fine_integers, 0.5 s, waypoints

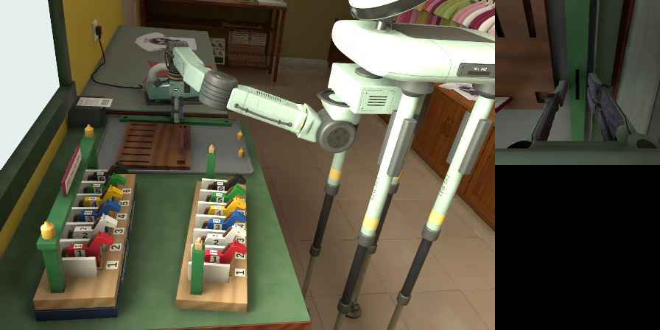R 663 -419 873, 0 0 -100, -9 -100 0, 35. Base. Camera 756 1028 1524, -23 -83 -50, -97 20 10
66333,-41903,87314,31367,-1486,-27,3495,0,0,0

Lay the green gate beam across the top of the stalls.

66463,-41169,86644,31375,-1344,-45,3792,-9,-1,0
